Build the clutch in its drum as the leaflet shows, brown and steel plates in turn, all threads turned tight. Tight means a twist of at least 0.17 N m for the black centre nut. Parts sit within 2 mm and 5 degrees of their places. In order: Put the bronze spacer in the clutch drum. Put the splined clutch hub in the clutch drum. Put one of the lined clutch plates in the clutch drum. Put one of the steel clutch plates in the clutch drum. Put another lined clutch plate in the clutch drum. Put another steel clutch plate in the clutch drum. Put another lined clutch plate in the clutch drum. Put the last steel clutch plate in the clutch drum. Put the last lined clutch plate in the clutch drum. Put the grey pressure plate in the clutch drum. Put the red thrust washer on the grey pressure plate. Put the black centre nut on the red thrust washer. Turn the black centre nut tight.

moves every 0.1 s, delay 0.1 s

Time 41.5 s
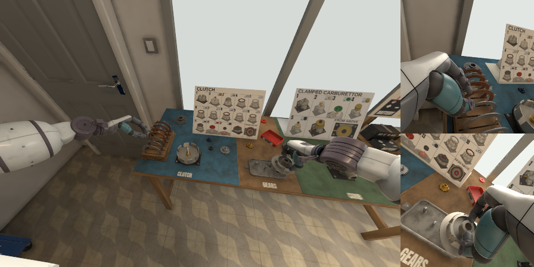C546 R600638338500600500506500600011t524536633i526578635m509555580e669558223 L422630379571571499493505400012t521458654i530425654m506425654e332557258 E506546

R442491510
R443489510
R443489510500500500500e479527550
R443490510500501500500e475525552
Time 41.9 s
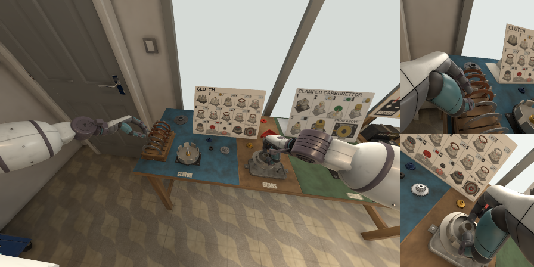C546 R576634342500600500507500600011t524536633i526578635m509555580e663570241 L422630379571571499493505400012t521458654i530425654m506425654e332557258 E506546

R443490511e470524554
R442489511e467523553
R442490510500501500500e463522553
R443490510e460520552
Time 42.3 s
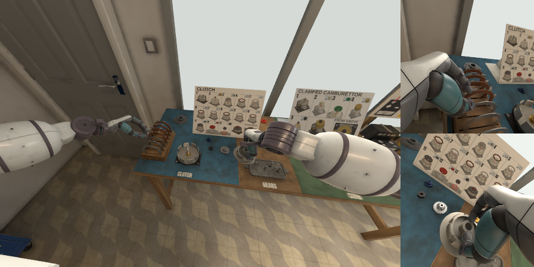C546 R552630347500600500508500600011t524536633i526578635m509555580e652580263 L422630379571571499493505400012t521458654i530425654m506425654e332557258 E506546

R443490511e457517551
R443490511e454514550
R443488511500501500500e451511547
R443489510e449509544
